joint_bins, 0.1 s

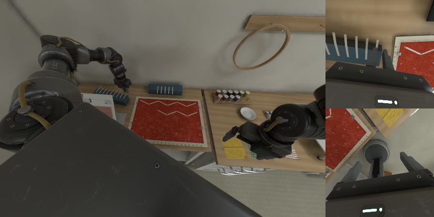R joints 107 24 -93 141 -80 13 -151, 354 -154 1108, 0 0 -100, 0 -100 0, 110. L joints 84 65 -115 77 -60 4 116, 457 590 889, 0 0 -100, 22 -98 0, 16. Torso joints 835. Base. Head 32 56. Camera 110 39 1519, 47 30 -83, 53 -85 0

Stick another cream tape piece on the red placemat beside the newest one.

128 128 128 128 128 128 129 255 126 129 128 127 130 128 128 37 128 128 128 128 128 128
